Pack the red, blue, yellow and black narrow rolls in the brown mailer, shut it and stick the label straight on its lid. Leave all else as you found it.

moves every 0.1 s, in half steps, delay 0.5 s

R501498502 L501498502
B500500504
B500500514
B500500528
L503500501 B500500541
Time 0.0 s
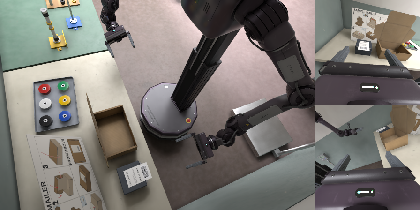C563 R488708423544517412414535463110e495629518 L560713293407516467465491593110e654633335

B500500553
B500500561
R503500501 B500500568
B500500571
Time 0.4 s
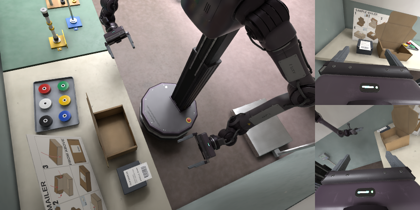C563 R488708421546517413415535462110e494629516 L562713292408517465463491593110e655633336

B500500572
B500500570
B500500565
B500500558
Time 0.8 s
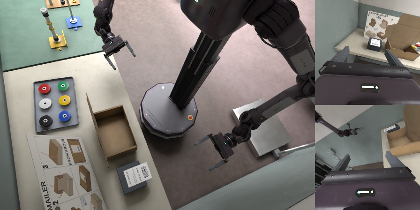C563 R491708403561517422423535447110e482629501 L588713290416517449447491584110e669633348

B500500548
B500500536
B500500522
B500500509
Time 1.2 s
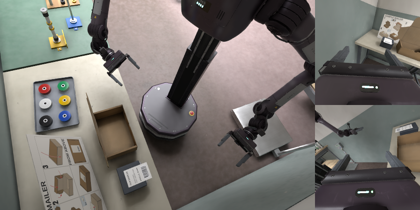C563 R500708383576517438436535431110e469629476 L619713293429517432430491571110e686633367

hold
hold
R488500518504514507465 L491498504508492509460 B500500500
R475500531512528511500 L482498505519482518460
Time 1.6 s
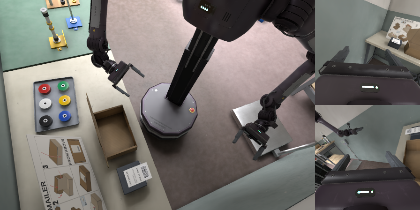C563 R508708371584517448446535423110e464629457 L637713299439517423421491561110e694633383

R466504542523542509500 L475498510531472528460
R462506540531552503500 L469500511537466533500
R465506533533556495500 L463502510539464536461
R469506526534556489500 L460504505537464538500
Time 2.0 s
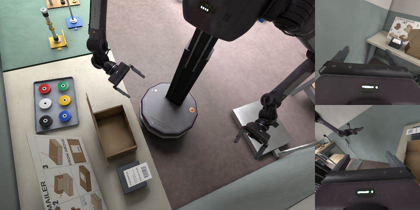C563 R508708371584517449447535423110e464629455 L638713299439517422421491560110e695633385

R474506522532556483500 L460506505537464538500
R477506523530556480500 L460506508538466539500
R480506523528556477500 L459504511538466539500
R483506521523554473500 L458504513538466539500
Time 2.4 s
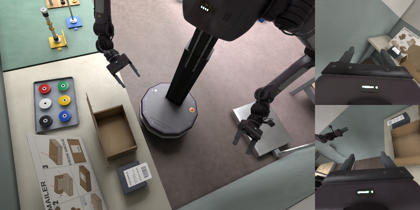C563 R500709379561534429423544454075e464619470 L632713301453525415415460535073e695634389

R485506520519554471500 L456506513538464539500
R483506518518556469500 L456506513539464536500
R483506518515556468500 L453506512539466536500
R486506519512556468500 L451506513539466536500
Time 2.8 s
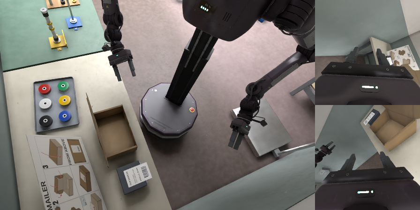C563 R494711384534546418420561502075e464611475 L622715302468539414427431496056e692639396

R489504519508556466500 L450506515539464536500
R487504521507554464500 L448504516539462536500
R487506521505554465500 L445504518539462534500
R489506519504554466500 L443506519541462533500
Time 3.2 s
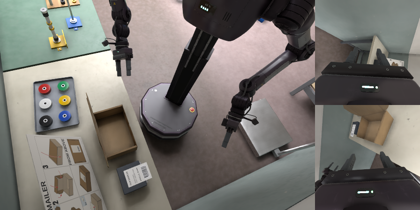C563 R490713388510554416446574541075e464609476 L612716305477557421456421457056e685646401

R490508524503554464500 L440504518540462531500
R490508524502556463500 L438504520541462528500
R490508524502556463500 L451504516533468521500
R491508526500554464500 L465502512524478515500
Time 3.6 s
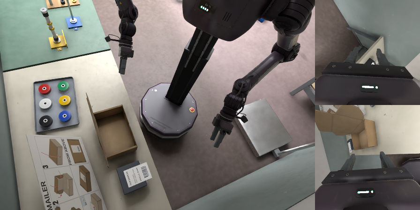C563 R487714392492559420484579559075e465610477 L602718307480571432489430430056e675655405

R492508527500552464500 L483500507513488508500
R493508526499552462500
R493510526496552462500
R496510527495552460500
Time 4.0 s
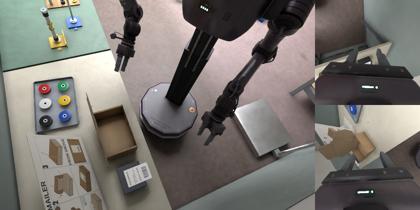C563 R484716397475566429537574556075e466612478 L587719312479586453530460413056e656664409

R496510527494552458500
R494508523494552458500
R496508519495552460500
R497508521497554463500
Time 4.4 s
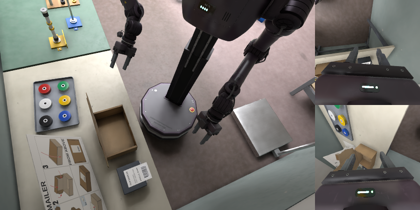C563 R481718403469573440575558532075e466611478 L583719313478588459539469413056e647667410

R500508522497556463500
R498506518497554466500
R500504514498544472500
R501502512499532481500
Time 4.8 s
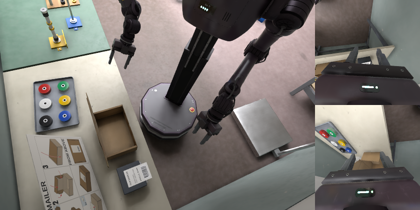C563 R480721408470580448595531495075e464607477 L583719313478588459539469413056e647667410

R502500506501516490500
hold
R503498501500500500500
hold
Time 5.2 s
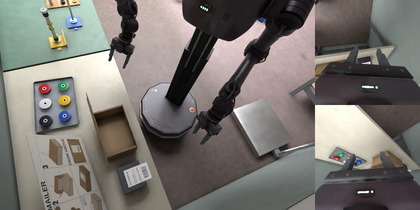C563 R479723413473587458589506456075e463602476 L583719313478588459539469413056e647667410

hold
hold
R504498502
R506498501 L506498501
